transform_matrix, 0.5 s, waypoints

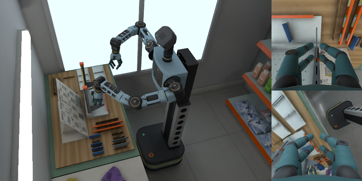R 357 -313 250, 6 12 -99, -87 50 0, 14, tips 18 -15 131, 19 15 131, -19 16 131, -19 -16 131. L 571 -38 169, 17 -2 -99, 6 100 -1, 15, tips 19 15 131, 19 -16 131, -19 -15 131, -19 16 131. Base. Camera 661 1208 1611, -21 -65 -73, -96 28 2
right matrix: -0.497 -0.865 0.064 0.357 -0.858 0.501 0.115 -0.313 -0.132 0.003 -0.991 0.250; gripper: 0.014; thumb: 0.018 -0.015 0.131; index: 0.019 0.015 0.131; middle: -0.019 0.016 0.131; ring: -0.019 -0.016 0.131
left matrix: -0.984 0.062 0.169 0.571 0.060 0.998 -0.020 -0.038 -0.170 -0.009 -0.985 0.169; gripper: 0.015; thumb: 0.019 0.015 0.131; index: 0.019 -0.016 0.131; middle: -0.019 -0.015 0.131; ring: -0.019 0.016 0.131
base: 0.000 0.000 0.000

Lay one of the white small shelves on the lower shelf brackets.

right matrix: -0.608 -0.792 0.057 0.372 -0.786 0.610 0.099 -0.333 -0.113 0.015 -0.993 0.229; gripper: 0.070; thumb: 0.018 -0.049 0.131; index: 0.019 0.049 0.131; middle: -0.019 0.049 0.131; ring: -0.019 -0.049 0.131
left matrix: -0.984 0.062 0.167 0.553 0.060 0.998 -0.019 -0.008 -0.168 -0.008 -0.986 0.206; thumb: 0.019 0.015 0.130; index: 0.019 -0.015 0.131; middle: -0.019 -0.016 0.131
base: 0.000 0.000 -0.001
